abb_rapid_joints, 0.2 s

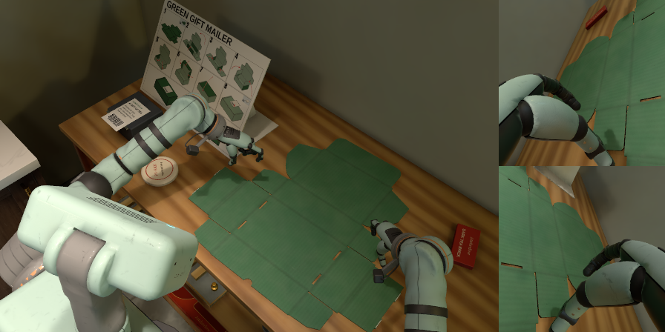R joints 51 38 -24 88 89 -78 4, 600 -137 913, 10 14 -99, 62 77 17, 40, tips 13 3 102, 13 73 98, 6 37 62. L joints 44 43 -10 84 99 -87 -8, 597 251 912, 10 -13 -99, -62 77 -17, 40, tips 13 -3 102, 13 -73 98, 6 -37 63. Torso joints 224. Base. Camera -9 -312 1865, 48 44 -76, 66 -75 -1
T_ROB_R: MoveAbsJ [51.3,38.2,-23.5,87.9,88.6,-78.2,4.5], vmax, fine, tool0;
T_ROB_R: g_MoveTo 39.8;
T_ROB_R: Set_thumb [13.0,2.6,102.2];
T_ROB_R: Set_index [13.2,73.1,97.9];
T_ROB_R: Set_middle [5.6,36.9,62.1];
T_ROB_L: MoveAbsJ [44.4,43.2,-9.6,83.6,99.1,-86.8,-8.0], vmax, fine, tool0;
T_ROB_L: g_MoveTo 39.7;
T_ROB_L: Set_thumb [13.0,-2.6,102.2];
T_ROB_L: Set_index [13.2,-73.0,97.7];
T_ROB_L: Set_middle [5.6,-36.8,62.8];
Set_torso [223.8];
Set_base [0.0,0.0,0.0];

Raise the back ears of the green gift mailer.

T_ROB_R: MoveAbsJ [51.7,37.0,-23.5,84.9,88.4,-77.1,1.0], vmax, fine, tool0;
T_ROB_R: g_MoveTo 34.5;
T_ROB_R: Set_thumb [12.9,3.9,96.4];
T_ROB_R: Set_index [13.7,63.1,91.5];
T_ROB_R: Set_middle [5.6,36.9,62.0];
T_ROB_L: MoveAbsJ [45.1,41.9,-9.5,80.4,99.1,-86.1,-11.5], vmax, fine, tool0;
T_ROB_L: g_MoveTo 34.4;
T_ROB_L: Set_thumb [12.9,-3.8,96.4];
T_ROB_L: Set_index [13.7,-62.9,91.8];
T_ROB_L: Set_middle [5.5,-36.9,63.1];
Set_base [0.0,-0.2,0.0];
